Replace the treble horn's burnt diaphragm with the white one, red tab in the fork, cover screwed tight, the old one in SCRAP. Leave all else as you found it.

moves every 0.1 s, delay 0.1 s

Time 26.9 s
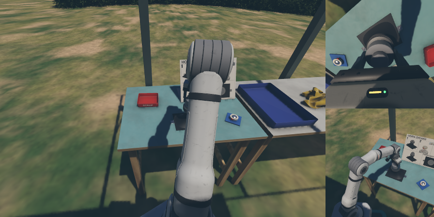C540 R542628416500600500406500534073e527533331

R490473497500502500500
R473481492500507500500
R456493488500513500500
R448504486500516500500
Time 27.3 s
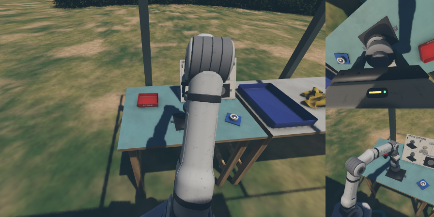C540 R537619415500600500408500539073e524530327

R448510486500517500500
R450518486500518500500
R453525487500518500500
R459534489500518501500
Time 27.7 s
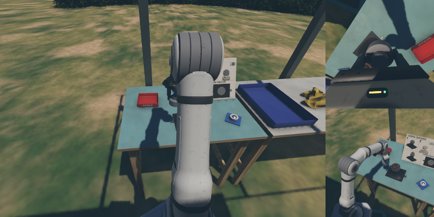C540 R515623409501600500420501560073e516528323

R466541491500518501500
R474547493501518501500
R481550495501518500500
R489550497500515500500
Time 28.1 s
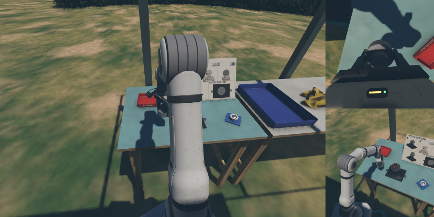C540 R500640405500600500439500579073e510530327

R494547498500511500500
R497537499500506500500
R499524500
R500514500
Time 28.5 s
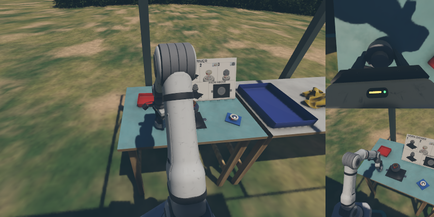C540 R497660404501600499453501588073e507537337

R501509499500500501519
hold
R501502500500500500500
hold
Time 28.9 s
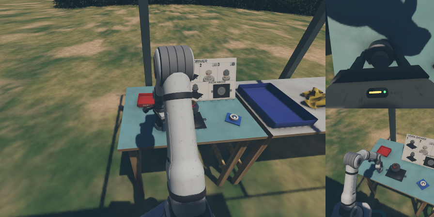C540 R497664404500600500453500588082e507539339

R499500500
hold
hold
hold
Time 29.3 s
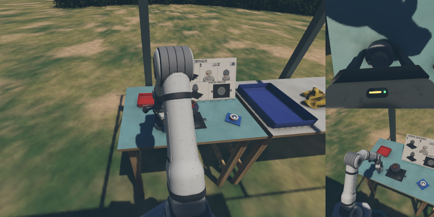C540 R497664404500600500453500588092e507539339

R501488500
R501474500
R501460500501504500500
R502452500500512500500
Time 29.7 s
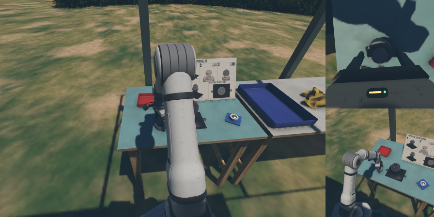C540 R497657404500600500454500589092e507537337

R507449502500528500500
R514450504500543500474
R524456506500550500500
R532462508500552500500
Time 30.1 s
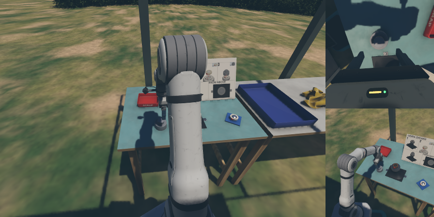C540 R500639405500600500489500599092e510530327

R540471510500552500500
R545479512500552500500
R548487513500553500500
R549493513500552499500
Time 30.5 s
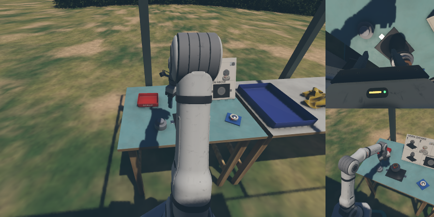C540 R518625410499600500568500574066e517528324

R548497513500548499500
R545500512500542500500
R535500509500528500500
R523500506500513499500
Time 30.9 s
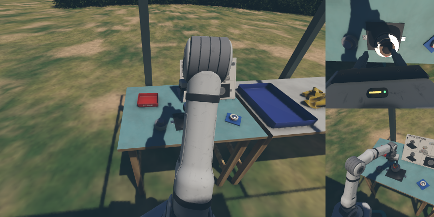C540 R538624415499600500599501516066e524531328

R511499503500504499500
hold
hold
hold
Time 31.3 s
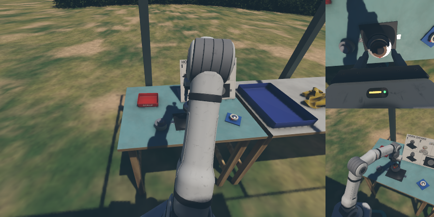C540 R542624416500600500600500510066e527532330

R499509500
R499517500
R499517500
R500511500
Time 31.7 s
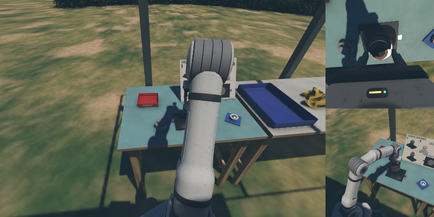C540 R542628416500600499600500510066e527533331

hold
hold
R500500500
R500500500500500500496
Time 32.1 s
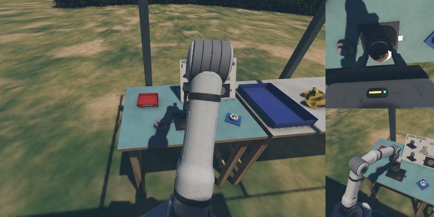C540 R542630416500600500600500510066e527534332

hold
R500500500500500500496
R500500499500500500496
R500500499500500500496
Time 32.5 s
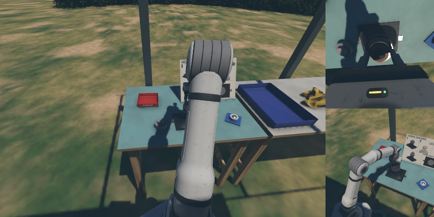C540 R542630416500600500600500510058e527534332

R500500500500500500496
R500500500500500500496
R500500500500500500496
R500499500500500500496
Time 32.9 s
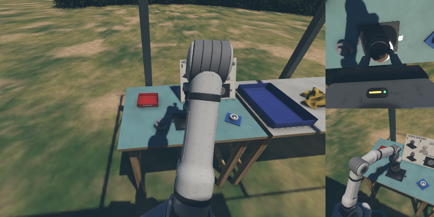C540 R542631416500600500600500510050e527534332

R500499500500500500496
hold
R500500500500500500496
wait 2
R500493500
R499485500
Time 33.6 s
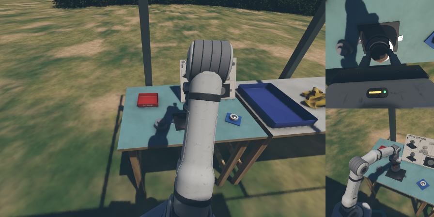C540 R542630416500600500600500510049e527534332

R496475503
R489468508
R477469517
R465476526
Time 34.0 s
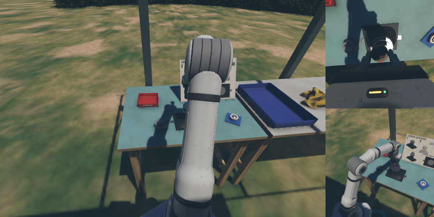C540 R540621418500600500599500510049e526532330

R458486531
R456494533501500500500
R455500533502500501500
R455503534502500501500
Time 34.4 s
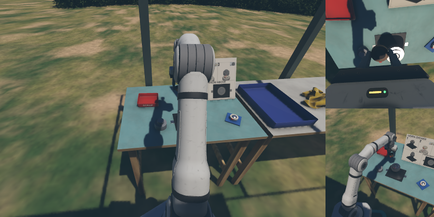C540 R521614431501600500599499510049e519537338

R455506534503500501500
R455509533
R456512532503500501500
R458517532
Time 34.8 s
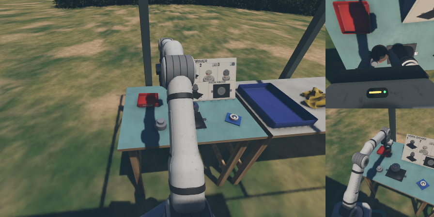C540 R502617445500600503600500510049e511548350

R460523530
R462530528501500500500
R467537524
R473543520
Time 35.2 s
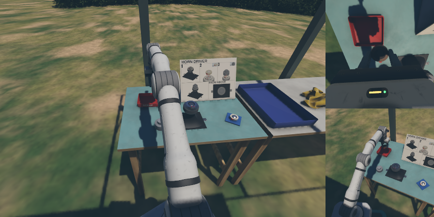C540 R485628457500600504599500510049e503567362

R482546514
R489545509
R496535504
R499524501
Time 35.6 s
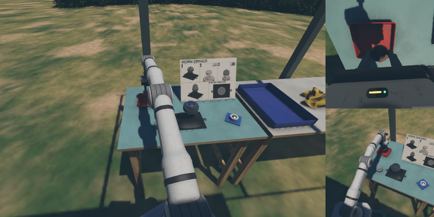C540 R479646463500600504600500510049e498584369

R500511500
hold
hold
hold
hold
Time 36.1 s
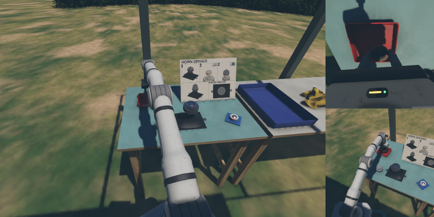C540 R478651463499600505600500510049e498585369

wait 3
R493506501
R487515501
R489525501
R496527500
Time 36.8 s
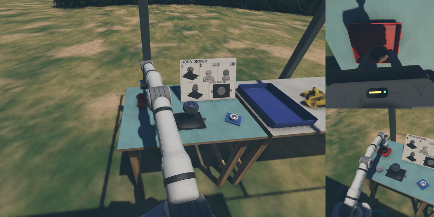C540 R476654463499600504599500510049e496588370

R501521500
R500513500500500500517
R500505500
hold
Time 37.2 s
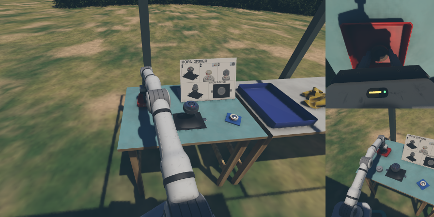C540 R475663463499600504600500510050e496591371

hold
hold
hold
R500488500
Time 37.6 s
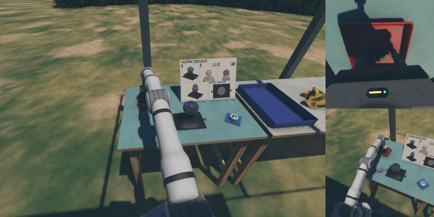C540 R475663463500600504600500510066e496591371

R503477499
R516470495501501501500
R531473490500503501503
R543478486500506500500
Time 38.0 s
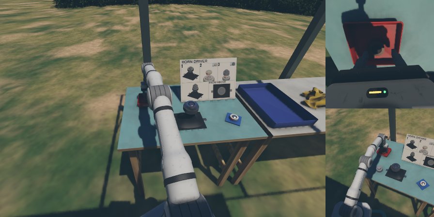C540 R479654462499600505600501509066e497585369

R549486484499508500500
R551490483499510500500
R552493483499511500500
R552495482498512500500
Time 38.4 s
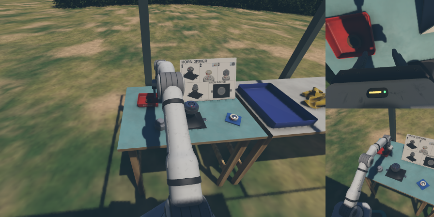C540 R499648456499600504600501496069e507569363

R553496482497511500500
R553496483497511500500
R552497483498511499500
R552498483498512499500
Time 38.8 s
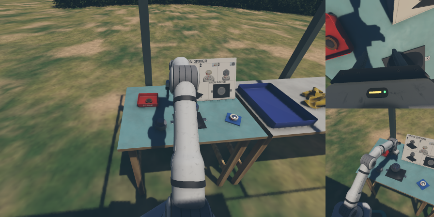C540 R522647448499600501598501480069e518560359

R552498483499512500500
R553498483499511500500
R553498483500511500500
R552499483500511499500
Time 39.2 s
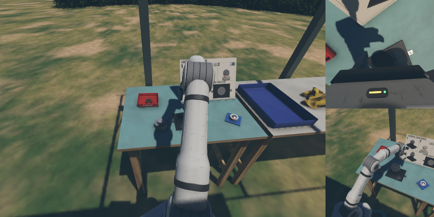C540 R544646441500600500593500464069e529556355

R552500484500511499500
R552499484500511500500
R553500483500511500500
R553500483500511500500
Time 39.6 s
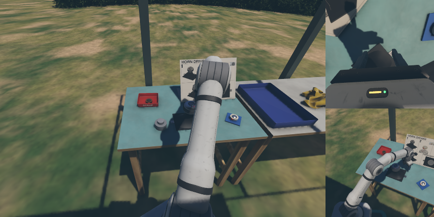C540 R566646434500600500586500449069e539554351

R552501484500511499500
R552502484500512499500
R552502484500512500500
R553503484500511500500
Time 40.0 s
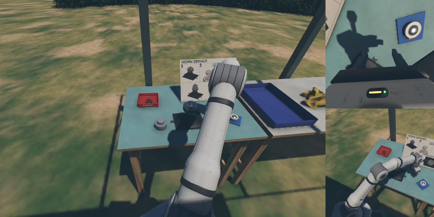C540 R588647427500600500576500435069e550555348

R552505484499510500500
R548508484499508500500
R543510486500505499500
R529512491
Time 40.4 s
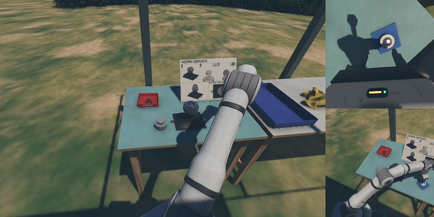C540 R607649421499600500568500426069e561560346

R514513496
R505509499500500500500
hold
hold
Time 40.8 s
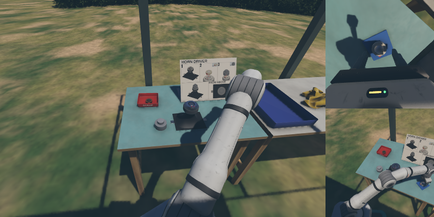C540 R615653419500600500566500425069e565564346

hold
hold
hold
R499507500
R498513501
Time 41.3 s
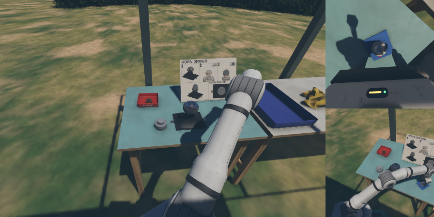C540 R615653419500600500566500425069e565564346

R499517501
R500516500
R500513500
R500508500
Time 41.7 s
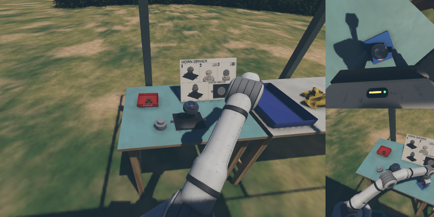C540 R615660419500600500566500425069e566566347

R500503500
hold
R500500500500500500496
hold
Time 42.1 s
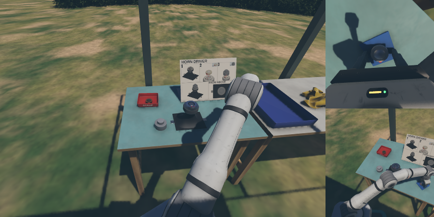C540 R615662419500600500566500425069e566567348

hold
R500499500500500500496
hold
R500499500500500500496
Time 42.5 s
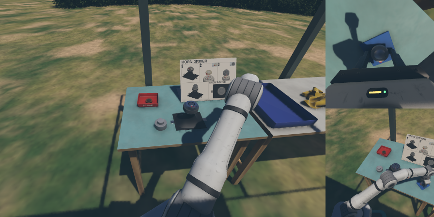C540 R615662419500600500566500425061e566567348

hold
R500500500500500500496
hold
R500500500500500500496
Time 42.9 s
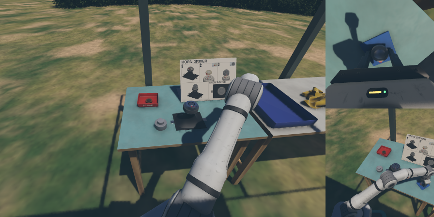C540 R615662419500600500566500425053e566567348

hold
R500500500500500500496
hold
hold
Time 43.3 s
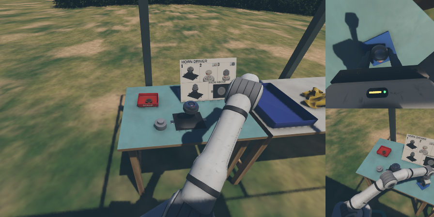C540 R615662419500600500566500425049e566567348

R500500500500500500506
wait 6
R500489500
R499477500
R496462499500496500500
R491455499500491500500
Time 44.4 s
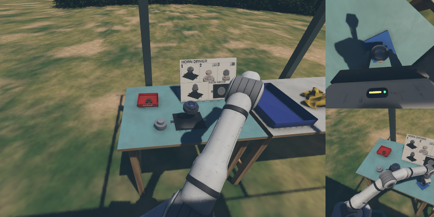C540 R615657419500600500566500425049e566565347

R483451499500486500500
R474454498500483500500
R466459498500482500500
R460465498499482500500
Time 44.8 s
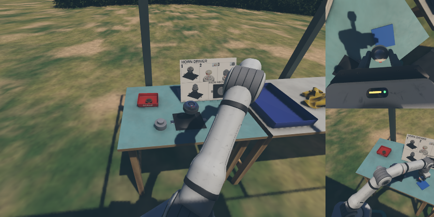C540 R606636419500600500581500441049e559555342

R455472498499482500500
R452478498499482501500
R449482498500482501500
R448486498500482501500
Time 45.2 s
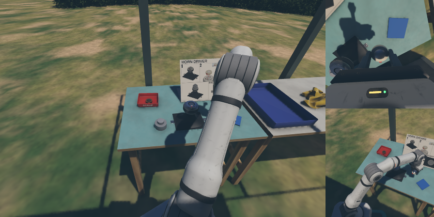C540 R587625418500600500593500464049e548544337

R447489497500482500500
R447492497500483500500
R447495498500483501500
R447497498499483501500
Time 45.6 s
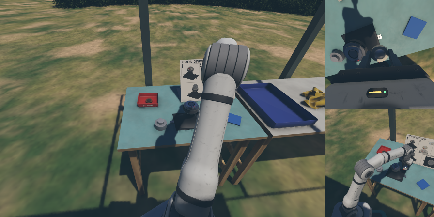C540 R565621417501600500599499489049e537536332

R450501498499485500500
R455504498500488500500
R469508498500493501500
R484511499500497501500
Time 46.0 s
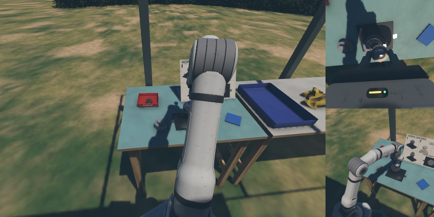C540 R545621416501600500600499510049e528532330

R495508500
R499503500
hold
hold
R500507500
